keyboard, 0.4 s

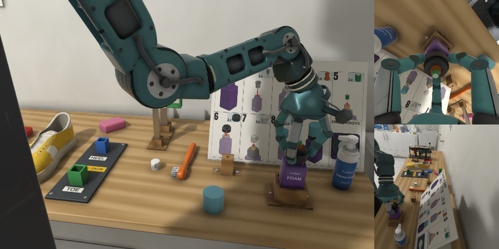R 240 354 593, -1 100 0, -100 -1 0, 48, tips 0 -34 152, 28 16 152, -27 15 152. Base. Camera 482, 0 44 90, 100 1 0

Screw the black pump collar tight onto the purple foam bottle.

> d1 r1 q12 x20 thumb 0 11 -5 index -15 -9 -6 middle 14 -9 -7
